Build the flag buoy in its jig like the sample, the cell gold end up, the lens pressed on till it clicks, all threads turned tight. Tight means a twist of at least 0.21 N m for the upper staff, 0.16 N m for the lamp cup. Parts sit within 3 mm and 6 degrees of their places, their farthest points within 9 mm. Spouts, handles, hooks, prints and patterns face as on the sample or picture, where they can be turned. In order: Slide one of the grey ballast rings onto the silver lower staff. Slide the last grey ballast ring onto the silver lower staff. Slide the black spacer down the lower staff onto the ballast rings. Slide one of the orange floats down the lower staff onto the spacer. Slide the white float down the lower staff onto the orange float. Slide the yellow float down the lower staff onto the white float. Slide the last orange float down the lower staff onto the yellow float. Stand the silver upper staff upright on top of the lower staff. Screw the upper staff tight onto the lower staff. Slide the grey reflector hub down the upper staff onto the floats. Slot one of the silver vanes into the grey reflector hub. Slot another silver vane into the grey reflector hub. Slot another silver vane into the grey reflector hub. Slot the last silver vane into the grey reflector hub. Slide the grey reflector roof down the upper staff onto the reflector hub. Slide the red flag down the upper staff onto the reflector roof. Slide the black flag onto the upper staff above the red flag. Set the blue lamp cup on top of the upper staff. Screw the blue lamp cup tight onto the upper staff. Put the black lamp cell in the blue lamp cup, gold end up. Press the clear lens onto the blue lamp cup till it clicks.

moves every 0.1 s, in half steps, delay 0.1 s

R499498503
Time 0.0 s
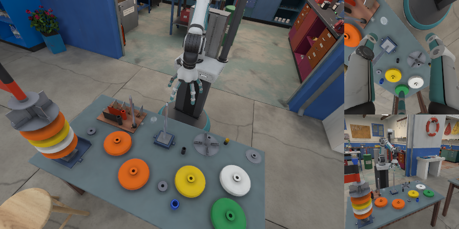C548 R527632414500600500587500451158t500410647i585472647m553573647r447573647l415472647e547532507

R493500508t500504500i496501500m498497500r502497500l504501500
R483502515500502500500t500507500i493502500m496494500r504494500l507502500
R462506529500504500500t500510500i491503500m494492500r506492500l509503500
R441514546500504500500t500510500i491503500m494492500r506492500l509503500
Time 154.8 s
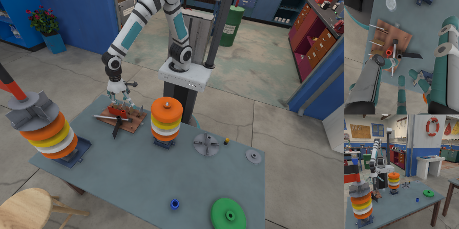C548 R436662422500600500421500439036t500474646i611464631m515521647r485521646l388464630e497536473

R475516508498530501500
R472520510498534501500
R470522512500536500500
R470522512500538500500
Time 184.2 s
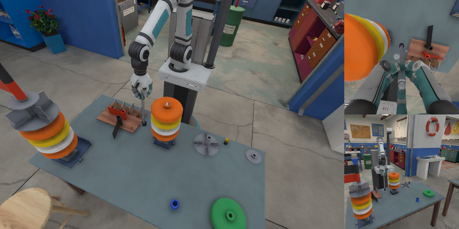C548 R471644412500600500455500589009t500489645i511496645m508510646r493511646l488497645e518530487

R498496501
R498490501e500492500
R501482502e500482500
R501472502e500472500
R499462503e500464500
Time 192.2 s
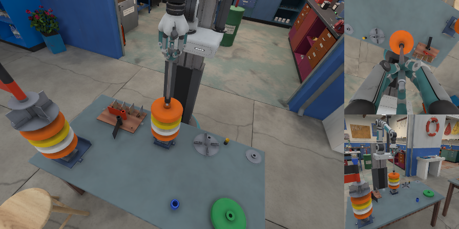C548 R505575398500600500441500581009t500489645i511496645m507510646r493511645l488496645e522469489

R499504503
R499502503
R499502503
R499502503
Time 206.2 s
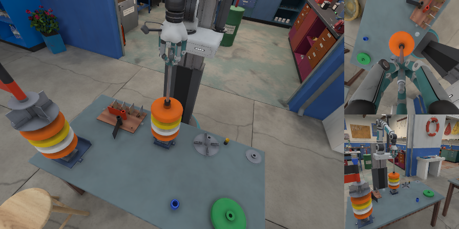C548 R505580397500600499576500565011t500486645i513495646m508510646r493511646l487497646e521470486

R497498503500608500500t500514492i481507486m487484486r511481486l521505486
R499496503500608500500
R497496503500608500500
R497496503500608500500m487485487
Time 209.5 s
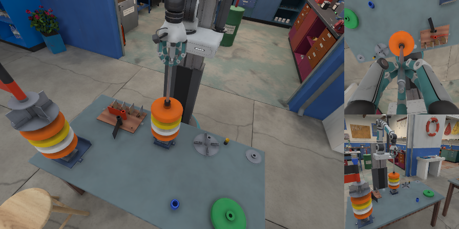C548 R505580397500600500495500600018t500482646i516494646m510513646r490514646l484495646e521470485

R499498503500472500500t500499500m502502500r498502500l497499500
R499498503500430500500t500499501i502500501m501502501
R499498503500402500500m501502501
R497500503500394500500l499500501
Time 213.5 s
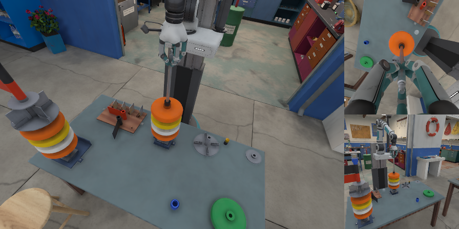C548 R505580397500600500587500549011t500487646i512495646m509510646r493511646l487497646e521470486

R497496503499608498500t500514491i481508487m486484486r510482487l521504486
R499496503500608500500
R499496503500608500500
R499496503500608500500
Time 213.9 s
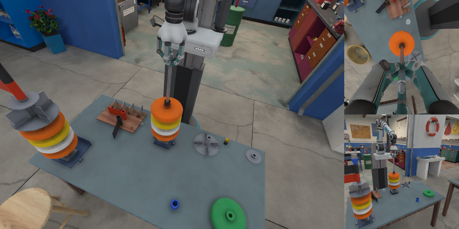C548 R505581397500600499598500481010t500487646i512495646m509510646r493511646l488497646e521470486

R499496503500608500500
R499496503500608500500
R497496503500608500500
R497496503500608500500
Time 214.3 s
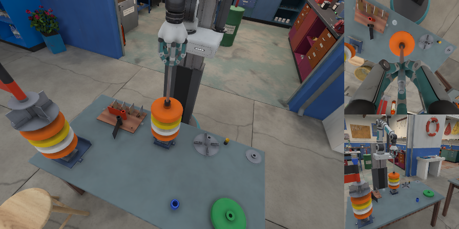C548 R505581397499600500547500412010t500487646i512495646m509510646r493511646l488497646e521470485

R499496503500608500500
R499496503500608500500
R497496503500608500500
R497496503498608501500
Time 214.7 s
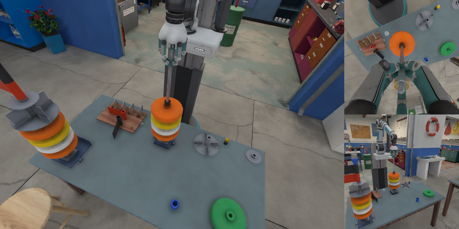C548 R505581397499600501480500402010t500487646i512495646m509510646r493511646l488496646e521470485

R497496503498608501500i482509487m485485486l521503486
R499496503500608500500
R497496503500608500500r509481486
R497496503500608500500
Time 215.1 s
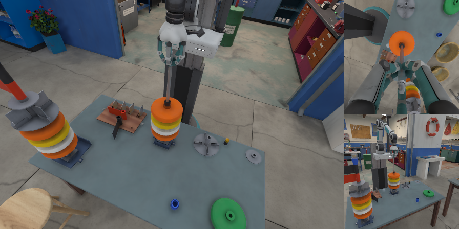C548 R505581397499600501417500445010t500487646i512495646m508510646r493511646l488496646e521470485

R499496503500608500500
R499496503500608500500
R497496503498608501500
R497496503498608501500
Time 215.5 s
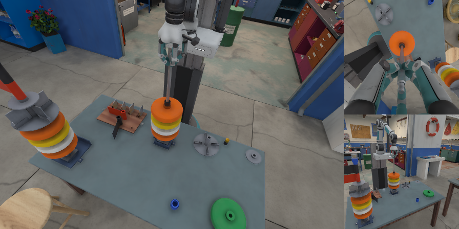C548 R505581397500600501402500521010t500487646i512495646m508510646r492511646l488496646e521470484

R499496503500608500500
R499496503500608500500
R497496503500608500500
R497496503500606500500t500512493i485508490m487487489r508484489l518503488
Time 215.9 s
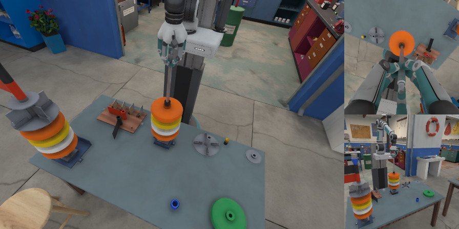C548 R505581397501600501446500584010t500487646i512495645m508510646r492511646l488496646e521470485

R499496503500574500500t500505497i493503496m494494496r504493496l508501496
R499496503500532500500t500499500i501500500m501500500r500501500l501500500
Rl499500500
Rm500501500r500500499
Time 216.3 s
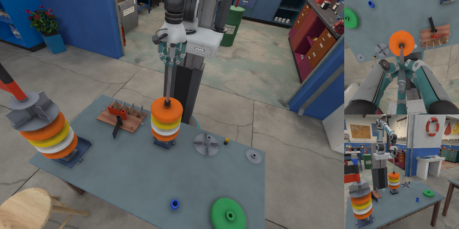C548 R505581397501600500496500600013t500485646i514495646m509511646r492512646l486496647e521470485

Rt500500499i500500499m500501499r499500499l500500499
Rt500498499i502500499m501502499r499501499l499499499
Rt500495500i505499500m502504499r497504500l495498499
Rt500495501m502504501l494498500
R497498503498484501500i504499501m502503501l496499501
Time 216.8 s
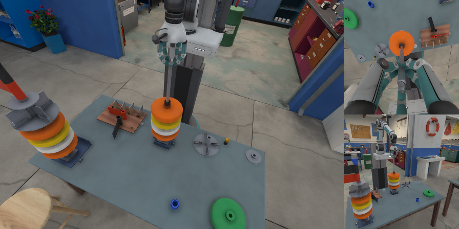C548 R505580397501600500496500600018t500483645i516495645m510514645r490514645l484495646e521470485

R499498503498444501500
R499498503500408500500r499501501
R499500503500394500500
R497500503499392498500
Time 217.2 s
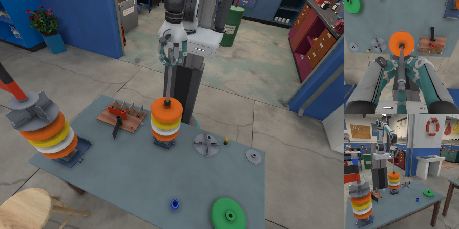C548 R505580397500600500460500592025t500480646i519494646m512516646r488517646l480494647e521470485

R497498503499392498500
R499498503500392500500
R499498503498392501500
R499498503499392498500
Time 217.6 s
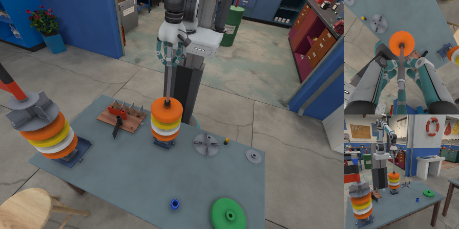C548 R505581397501600500407500536025t500479646i520494646m512516646r488517647l480494647e521470485

R497498503499392498500
R497498503500392500500
R499498503500392500500
R499498503499392498500
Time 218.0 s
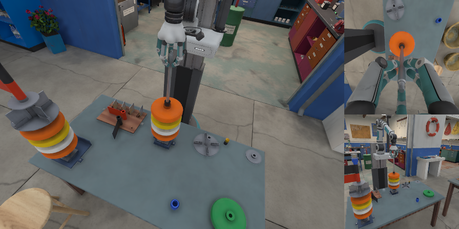C548 R505580397500600501413501450025t500479646i520494646m512516646r488517647l480494647e521470485

R499500503499394498500
R499500503498394501500
R499498503498392501500
R499498503499392498500
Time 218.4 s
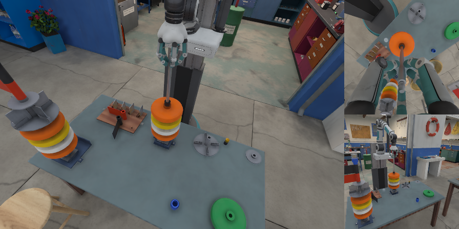C548 R505581397501600500464501407025t500479646i520494646m512516646r488517647l480494647e521470485

R496498502499392498500
R496498502500392500500
R499498503500392500500
R499500503500392500500
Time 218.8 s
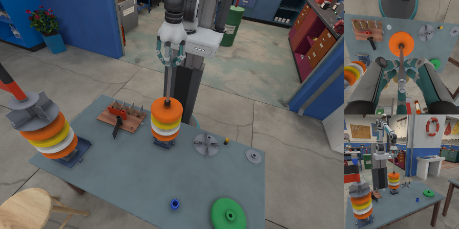C548 R505580397501600501542500409025t500479646i520494646m512516646r488517647l480494647e521470485

R499500503498392501500
R499498503497392499500
R499498503499392498500
R497498503500392500500
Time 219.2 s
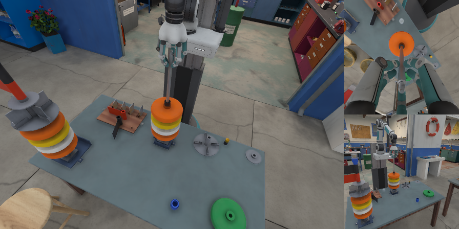C548 R505581397500600500594500466025t500479646i520494646m512516646r488517647l480494647e521470485

R497498503500392500500
R499498503498392501500
R499498503497392499500t500501500i499500500m499499500r501498500l502500500
R499498503499392498500t500505500i496501500m497496500r503496500l505501500
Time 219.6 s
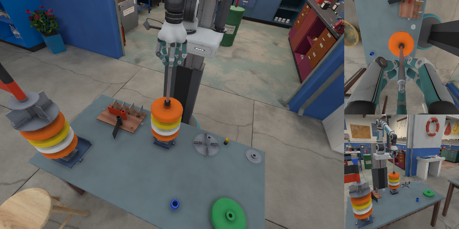C548 R505580397500600500590500543025t500479646i520494646m512516646r488517647l480494647e521470485

R497498503500398500500i493502500r503496500l505502500
R497500503500432500500t500505500i496501500m497496500r503495499l506502499
Rt500505500i496502500m497496500r503495499l506502499
R499498503t500505500i496502500m497496500r503496500l501500500
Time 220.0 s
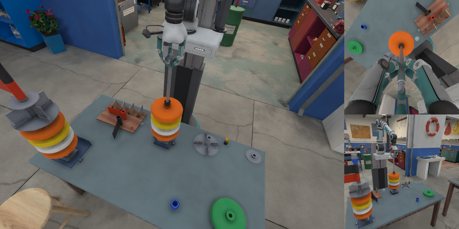C548 R505581397500600501543499590016t500484647i515495646m509513647r490513647l485495647e521470485

Rt500504498i494502497m497495497r504495497l507502497
R499500503500504500500t500508494i489503493m493491492r507490492l513504492
R499500503500540500500t500511492i486504490m491488489r509487489l517506489
R499498503498580501500t500510493m491489491l515505490
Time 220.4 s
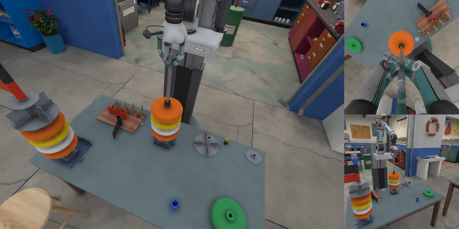C548 R505581397500600501542499591011t500486647i513496646m508511646r492511646l487496647e521470485

R497496503498602501500r507488492
R497496503500608500500t500511493i485505490m489488490r508486490l517505489
R499496503500608500500t500513492i483506488m488486488r510484488l519505487
R499496503500608500500t500514492i481507487m487485487r511483487l521506486
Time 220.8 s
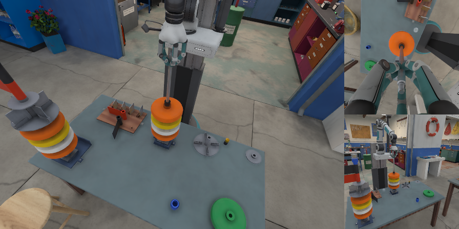C548 R505581397500600500589500545011t500487645i512496645m508510645r493511646l487496646e521470485

R499496503500608500500
R497496503500608500500
R499496503501608502500r510482487
R499496503501608502500
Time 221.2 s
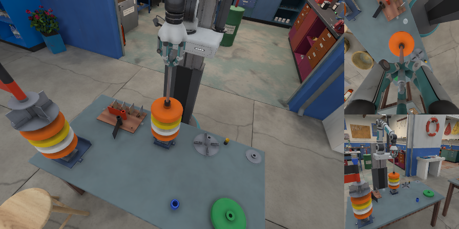C548 R505581397500600500595500468010t500487646i512496645m508510645r493511645l487496646e521470485

R497496503500608500500
R497496503500608500500
R497496503500608500500
R499496503500608500500
